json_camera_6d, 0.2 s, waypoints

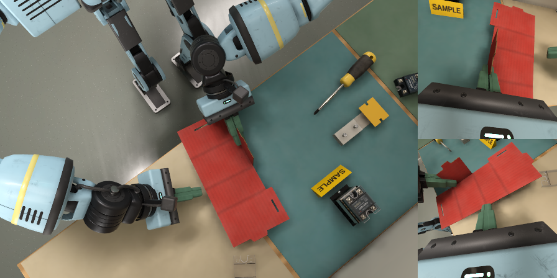R -30 115 835, 73 -3 68, 22 96 -19, 0. L 69 -1 885, 35 82 46, -90 43 -9, 1. Base. Camera 894, 0 -20 -98
{"right": {"position": [-0.030, 0.115, 0.835], "rotation": [0.648, -0.290, -0.705, 0.219, 0.957, -0.192], "gripper": 0.000}, "left": {"position": [0.069, -0.001, 0.885], "rotation": [0.269, 0.387, -0.882, -0.898, 0.431, -0.086], "gripper": 0.001}, "base": [0.000, 0.000, 0.000]}

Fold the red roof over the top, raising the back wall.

{"right": {"position": [-0.020, 0.158, 0.821], "rotation": [0.568, -0.259, -0.781, 0.172, 0.966, -0.195], "gripper": 0.000}, "left": {"position": [0.067, -0.007, 0.877], "rotation": [0.211, 0.251, -0.945, -0.899, 0.430, -0.087], "gripper": 0.000}, "base": [0.000, 0.000, 0.000]}
